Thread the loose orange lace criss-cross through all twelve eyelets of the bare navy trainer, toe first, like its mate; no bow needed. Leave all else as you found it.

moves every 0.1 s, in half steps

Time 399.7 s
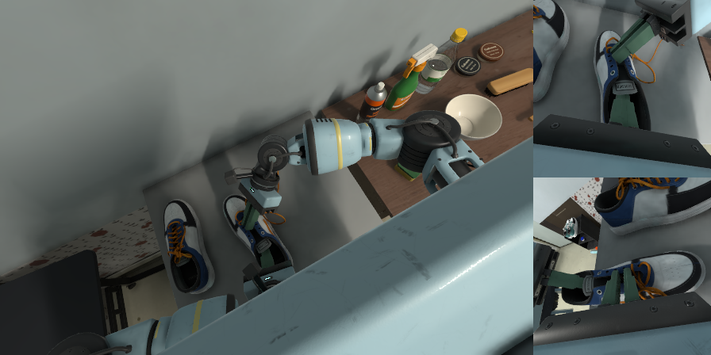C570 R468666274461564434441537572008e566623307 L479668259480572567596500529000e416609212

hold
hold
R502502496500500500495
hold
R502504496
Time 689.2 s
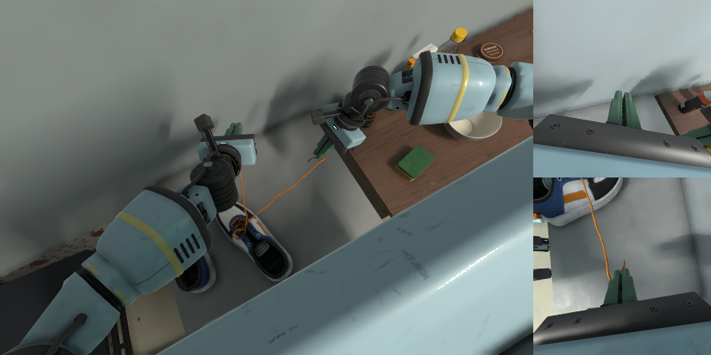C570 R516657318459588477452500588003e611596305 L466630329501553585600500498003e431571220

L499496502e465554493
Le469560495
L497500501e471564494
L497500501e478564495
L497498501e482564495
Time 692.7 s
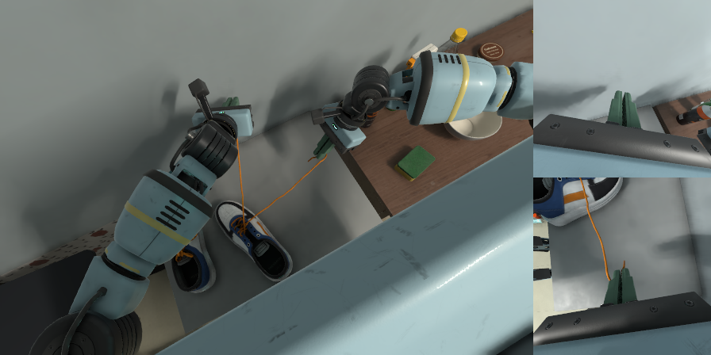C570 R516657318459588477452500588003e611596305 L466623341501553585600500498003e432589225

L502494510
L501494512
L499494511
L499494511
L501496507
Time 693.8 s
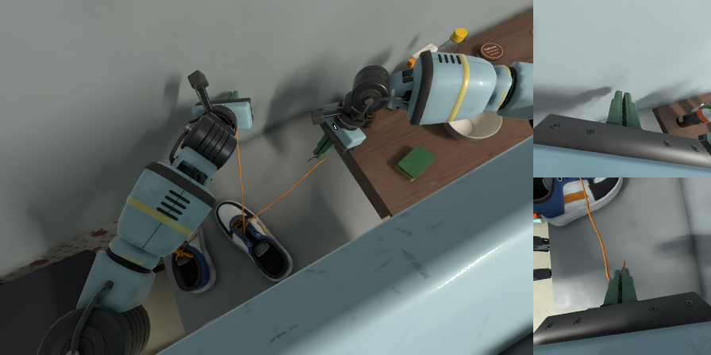C570 R517657318459588477452500588003e611595305 L465624343501554584600500498003e434590227

L470600467485496499500
L474594468485496499500
L480594469484496501500
L485592472484496501500e496528495
L490590477484496501500e504528502
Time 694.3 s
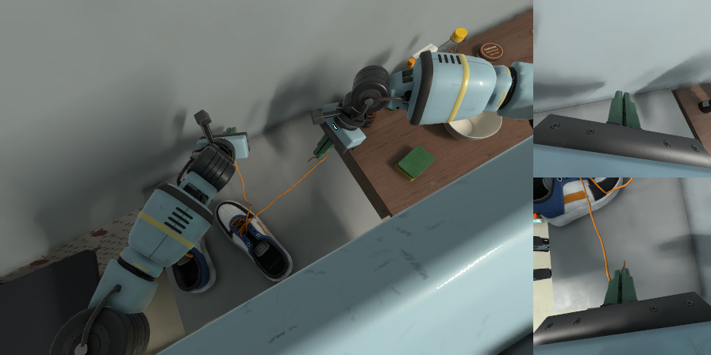C570 R516657318459588477452500588003e611595305 L459647336499565576600500501002e430600224

L495590479484496501500e508532502
L500596478485498499500e511540505
L501592480485498499500
L501590480482498500500
L504580484484498501500
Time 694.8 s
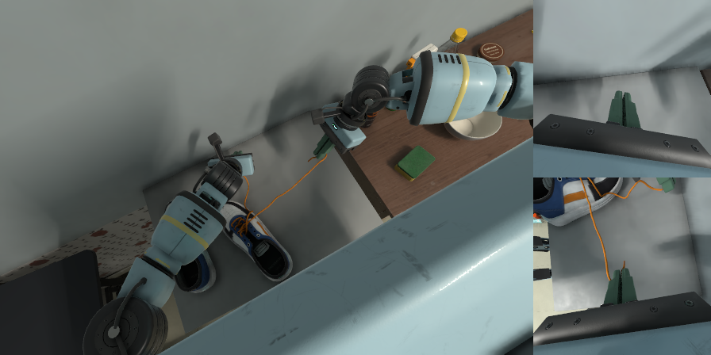C570 R516657318459588477452500588003e611595305 L458674329497576565600500504002e433610225

L503558495489500499500
L498540508494500499500
L497526528
L497520537498498499513
L498510526
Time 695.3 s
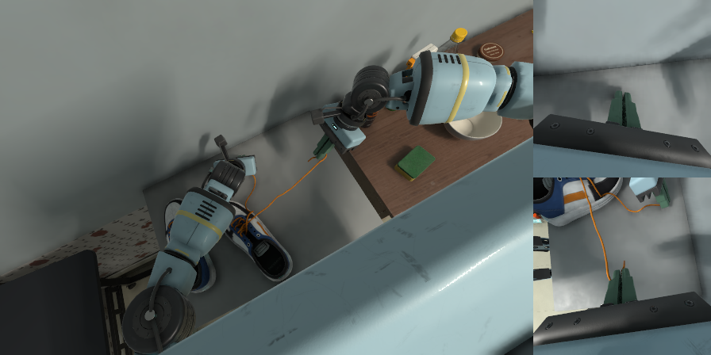C570 R516657318459588477452500588003e611595305 L458685333498580560600500505009e443617229

hold
L497498501502500501500
hold
hold
hold
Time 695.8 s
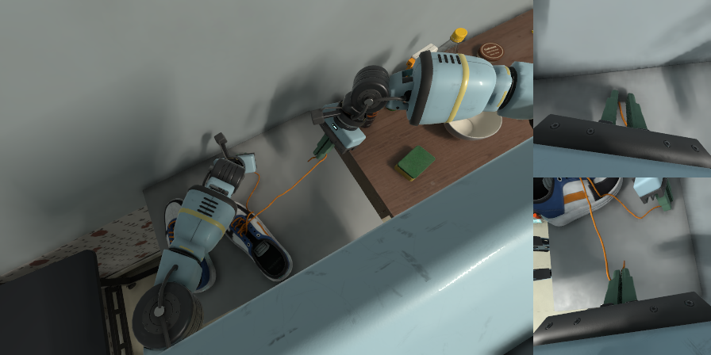C570 R516657318459588477452500588003e611595305 L458685334497580560600500505015e444618230

hold
hold
hold
hold
hold
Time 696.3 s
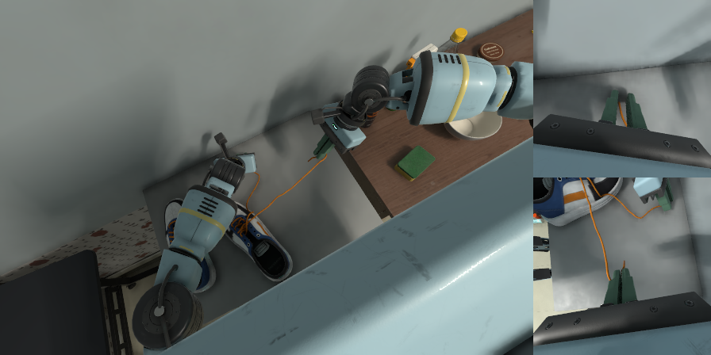C570 R516657318459588477452500588003e611595305 L458685334497580560600500505015e444618230

hold
L502462488500500500485
L503426472
L500416457499496502500e435430478
R499502493500498500500 L504428444497492501500
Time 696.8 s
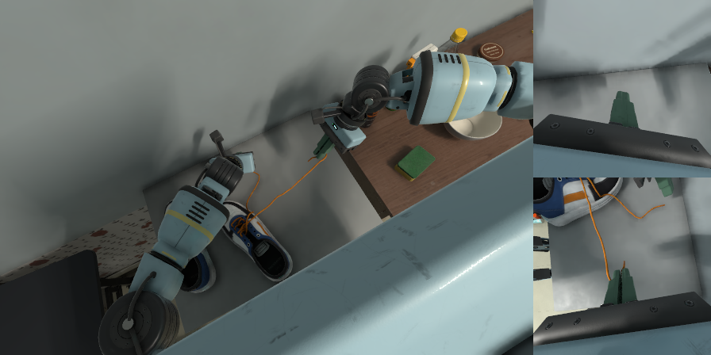C570 R516657318459588477452500588003e611595305 L458674329496580560600500506000e435609227

R497506458501492498500 L505432433498488499500
R494512420501486498500 L508434423498488499500
R486512405502482496500e494494504 L509440412497490501500
R477508409502480496500e475490510 L512446407497490501500
R463504423501480498500e456490516 L515456406498488499500
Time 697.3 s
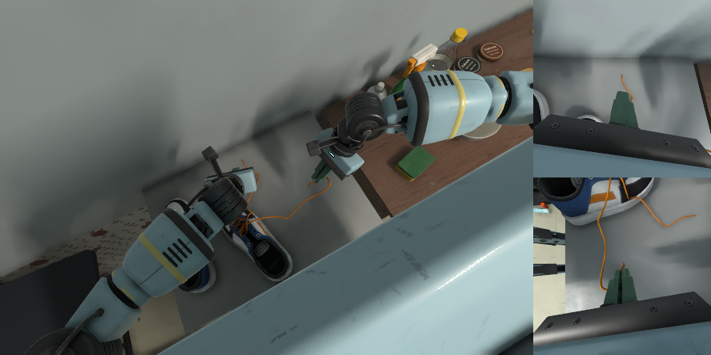C570 R514659302463589474443500582003e609595306 L460659311491580559599500515000e421595217

R454502436501480498500 L519464406498488499500
R442498443502478496500 L521480407497488501500
R431488446504478497500 L524484409502488501500
R428488452502476496500 L530496403504490502500e487484482
R428488461500476496500 L533500396507490504500e494492490
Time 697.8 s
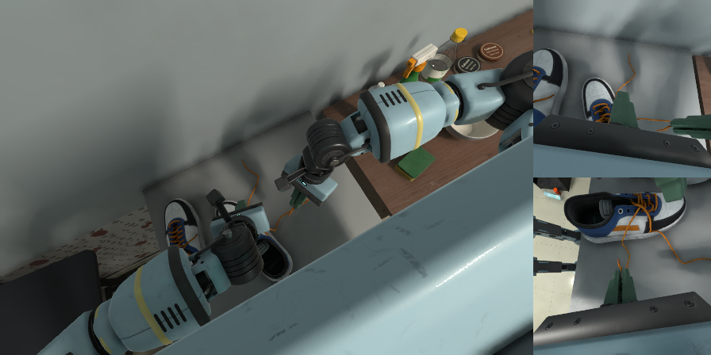C570 R498658284472591469426500567003e589593311 L467652283484579559596500527000e414589210

R433490472496476491500 L535502397509488505500
R439492482491476486500 L535506401510488503500
R442490495489476487500 L528506424512490504500
R443492502489474487500 L521514446509490505500
R445494515489474486500 L515538467
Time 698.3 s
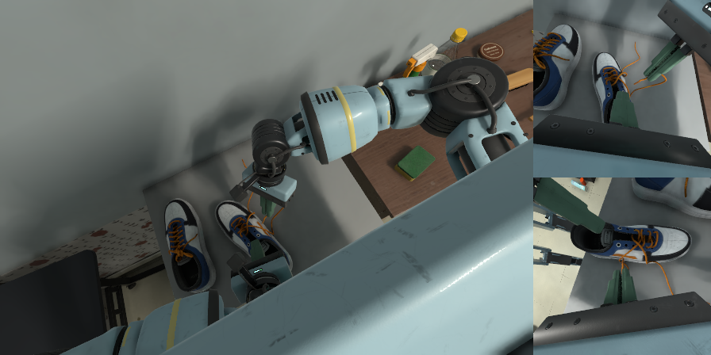C570 R481655280490590457413513548003e563594310 L475653261475572565593500535000e416592212

R451492520489476487500 L511556483
R470496514493486492500 L504544493
hold
hold
R502500501
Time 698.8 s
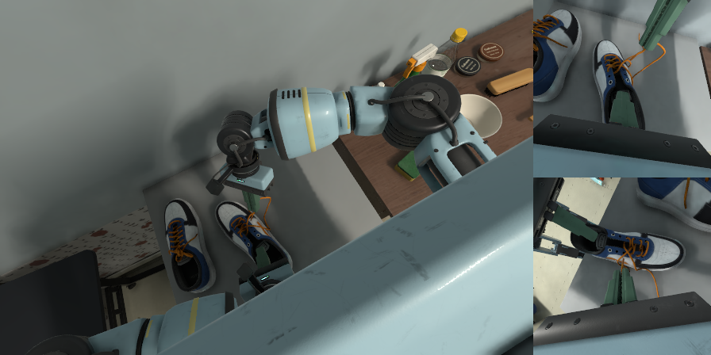C570 R475654283501588452409521536003e551596306 L477661259475572565593500536000e418598214

hold
hold
R499500502
L499500502
hold
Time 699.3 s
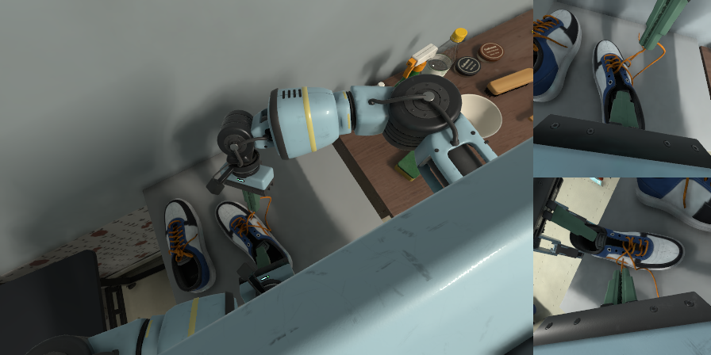C570 R475654283501588452409521537003e551596306 L477661259475572565593500536000e418598214

hold
hold
hold
hold
hold
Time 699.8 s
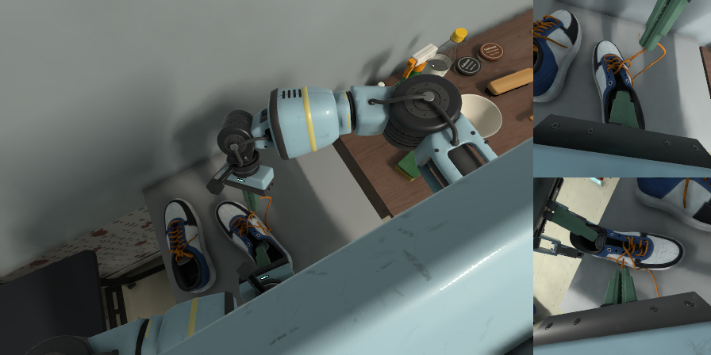C570 R475654283501588452409521537003e551596306 L476661259475572565593500536000e418598214

R498494517 L495492522500498500500
R496490534 L489484544500496500500
R497488541 L488486550501494498500
R499492538 L490492542501494498500
R500494522 L494500533
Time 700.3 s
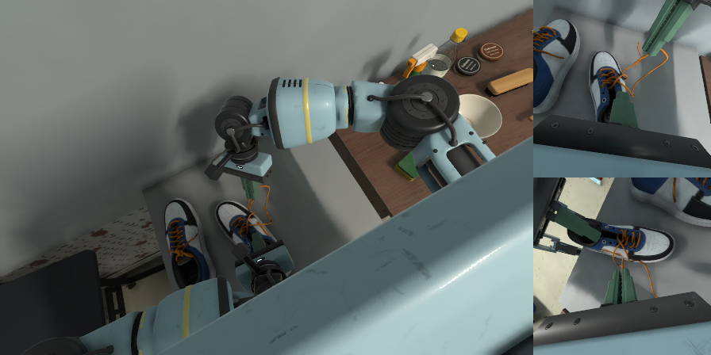C570 R474652290501588452409521537003e550596306 L474658268473572564592500539000e418596215

L496506529
L497518523
R500500500 L497522519
L499516511
hold
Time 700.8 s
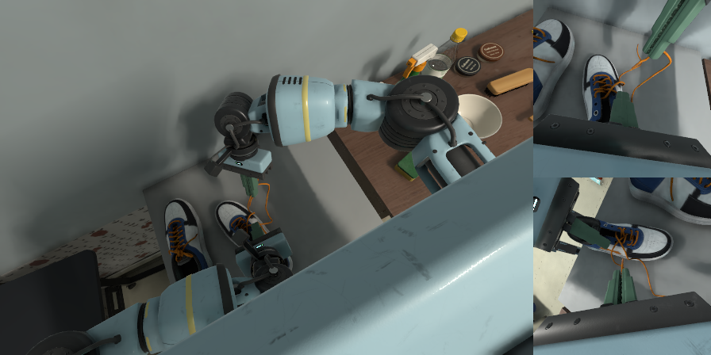C570 R474652291501588452409521537003e549595306 L473662274472572564592500540000e419598216

R500500500
hold
hold
hold
hold
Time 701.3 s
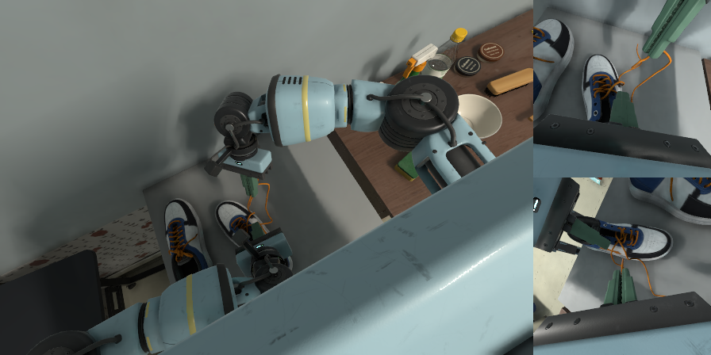C570 R474652291501588452409521537003e549595306 L473662274472572564592500540000e419598216

L501500498
hold
hold
hold
hold
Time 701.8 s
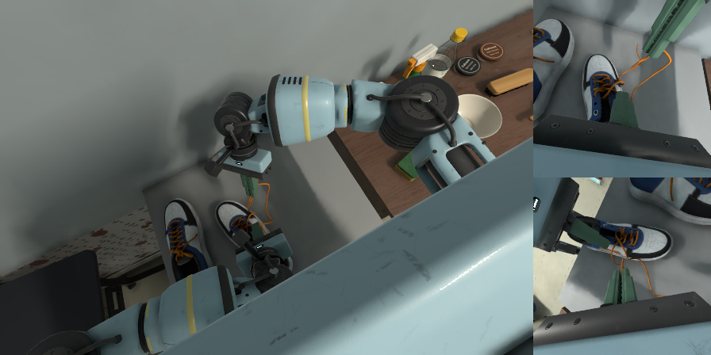C570 R474652291501588452409521537003e549595306 L473662274472572564592500540000e419598216

L499502502
L497504505
L495504506
L494504508
L494506508
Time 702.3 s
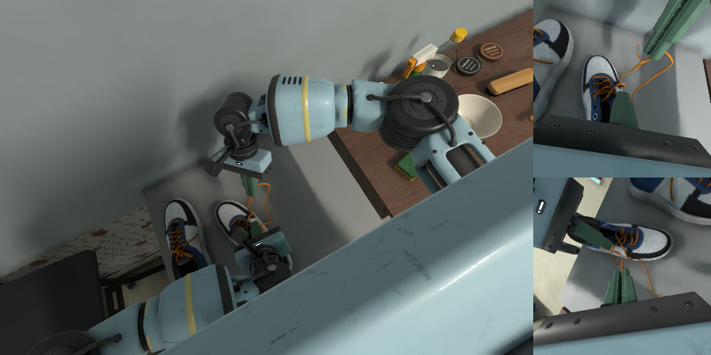C570 R474652291501588452409521537003e549595306 L472663275472572564592500540000e419599216

L494506508
L495506506
L496504507
L495504509
L494504508
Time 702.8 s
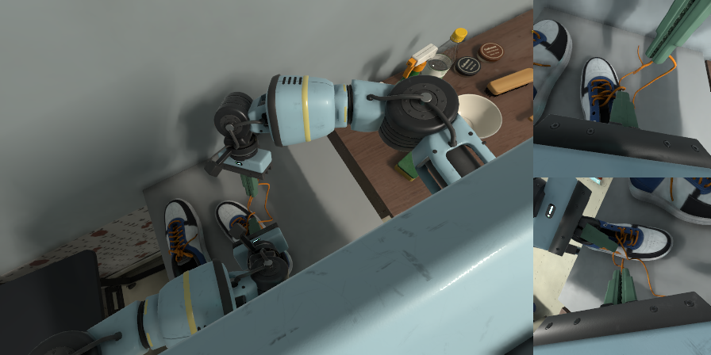C570 R474652291501588452409521537003e549595306 L471664277472572564592500540000e419599215

L494504508
L494504508
L494504508
L494504508
L494504508
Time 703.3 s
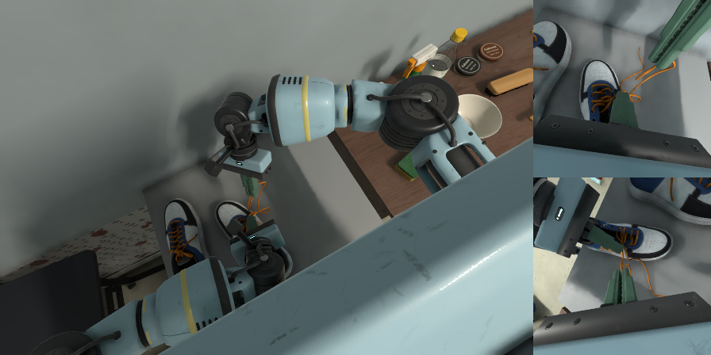C570 R474652291501588452409521537003e549595306 L469665280472572564592500540000e418600215

L492502507
L494502504
hold
hold
hold
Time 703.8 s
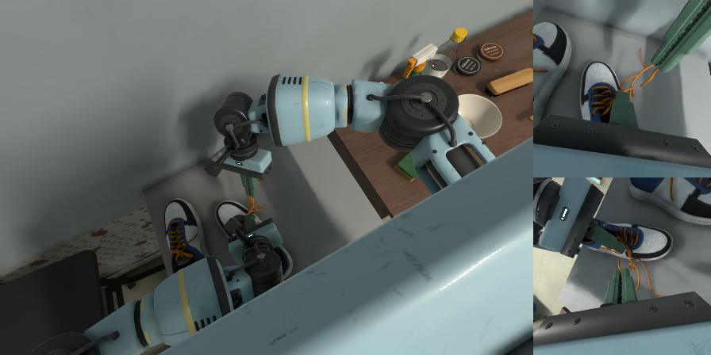C570 R474652291501588452409521537003e549595306 L468666280472572564592500540000e418600214

hold
hold
hold
hold
hold
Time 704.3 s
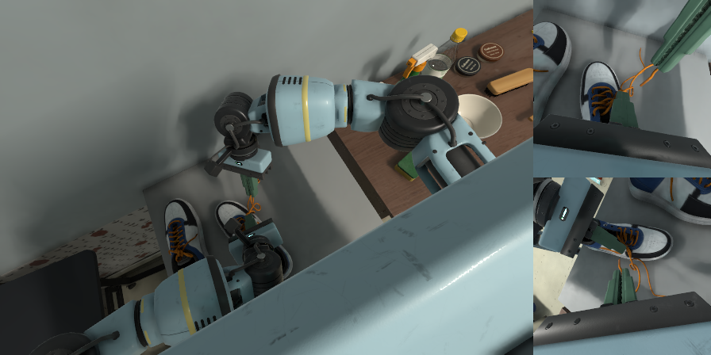C570 R474652291501588452409521537003e549595306 L468666280472572564592500540000e418600214

hold
hold
hold
hold
hold
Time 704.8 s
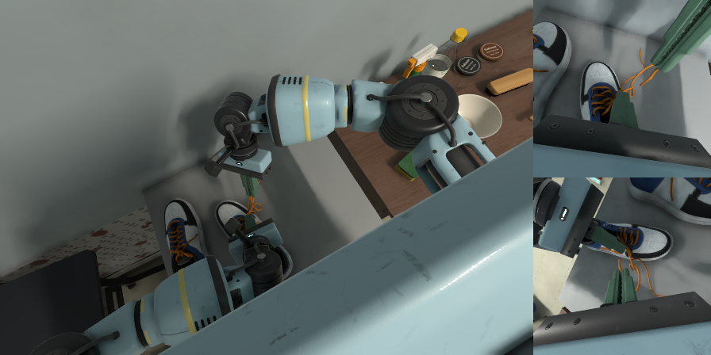C570 R474652291501588452409521537003e549595306 L468666280472572564592500540000e418600214

hold
hold
hold
hold
L510490494
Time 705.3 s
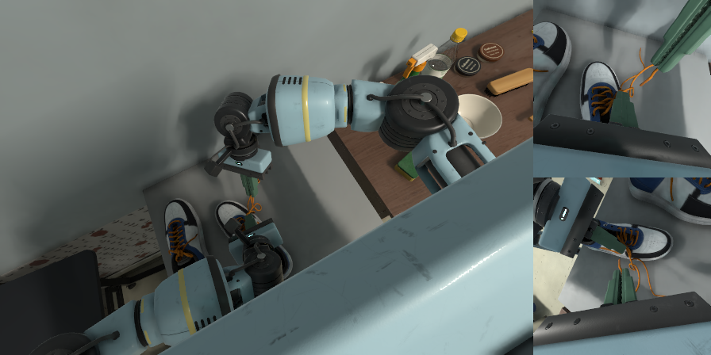C570 R474652291501588452409521537003e549595306 L468666280472572564592500540000e418600214

R498502499 L517480484
R496506491499496502500 L519472472e504478505
R492512480497492501500e487504495 L513472462
R490514475496490503500e485504494 L510472454
R489514474496490503500 L509476448
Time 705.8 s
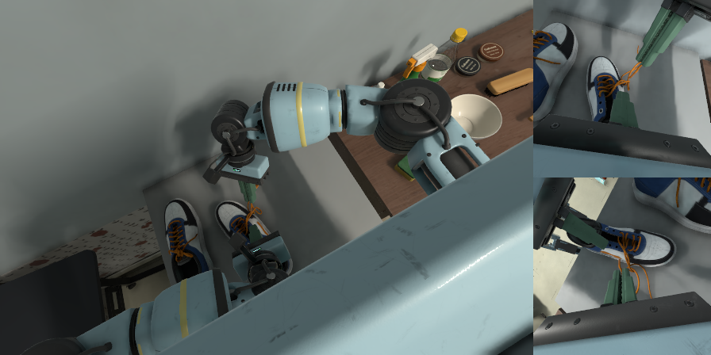C570 R472654288503587451407520531003e547596305 L472658271473572564592500540000e418595214

R489516474495490502500 L510488451
R490514477495490502500 L511502456
R494508486 L512516459
L512522463
L507516479
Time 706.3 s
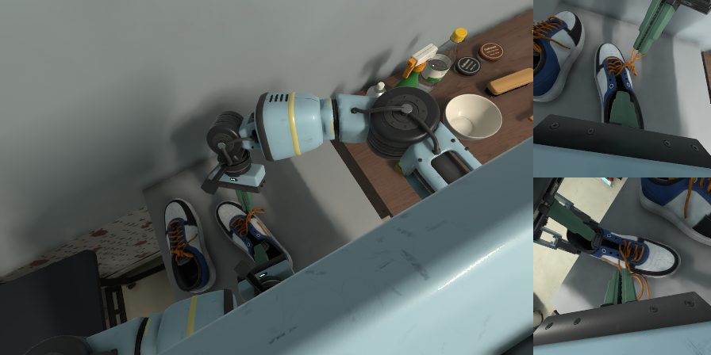C570 R471657283505586448405520525003e544599304 L476661260473572564592499540000e418597214

hold
hold
L500500500
hold
hold
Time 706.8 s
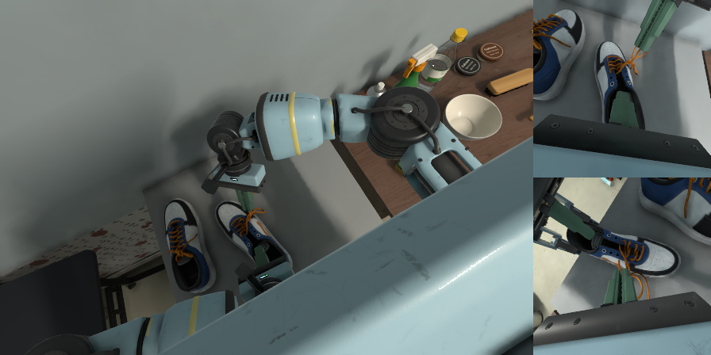C570 R471657283505586448405520525003e544599304 L476661260473572564592500540000e418598215

hold
hold
R498504495501490503500 L502516496
R497506489501480503500 L505530496
R495508488501478503500 L505530494
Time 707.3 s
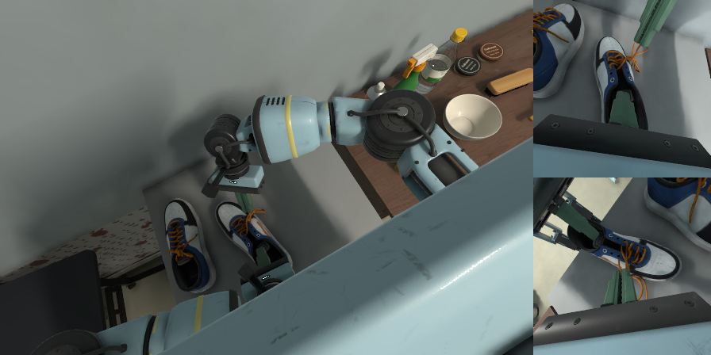C570 R470658282508586449403519517003e543599303 L476665259472572564592500540000e419600215

R494508490502482501500 L505522494
R496506494502488501500 L505514496
hold
hold
hold
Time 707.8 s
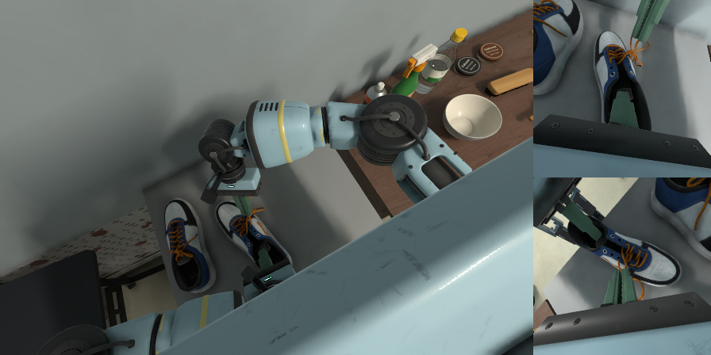C570 R470659281511586451402518510003e540600302 L477667258472572564592500540000e420602216

hold
hold
R503500499
hold
hold
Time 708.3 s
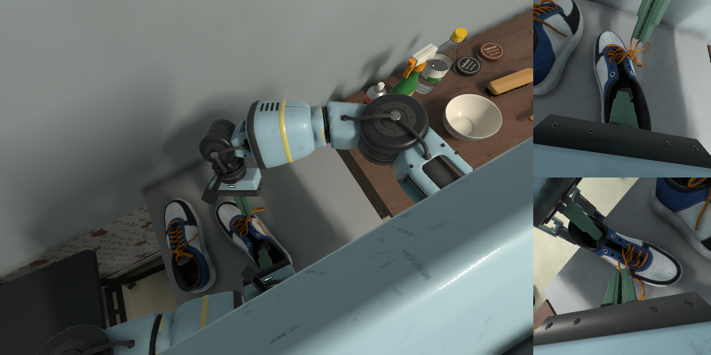C570 R470659281511586451402518510003e540600302 L477667258473572564592500540000e420602216

hold
hold
hold
R499502497
R497502496
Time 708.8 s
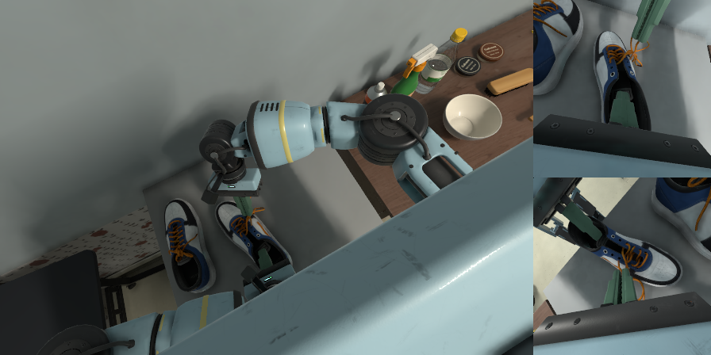C570 R470659281511586451402518510003e540600302 L477667258473572564592500540000e420602216

R497502496
R499502497
R500504496
R500508496
R501508494
